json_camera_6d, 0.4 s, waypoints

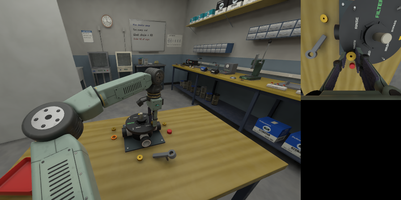R 17 116 569, 0 90 43, -35 -40 85, 24. Base. Camera 468, 0 -90 -43
{"arm": {"position": [0.017, 0.116, 0.569], "rotation": [-0.938, 0.149, -0.311, -0.345, -0.399, 0.849], "gripper": 0.024}, "base": [0.000, 0.000, 0.000]}

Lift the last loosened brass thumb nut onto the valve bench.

{"arm": {"position": [0.019, 0.105, 0.563], "rotation": [-0.934, 0.153, -0.322, -0.356, -0.399, 0.845], "gripper": 0.019}, "base": [0.000, 0.000, 0.000]}
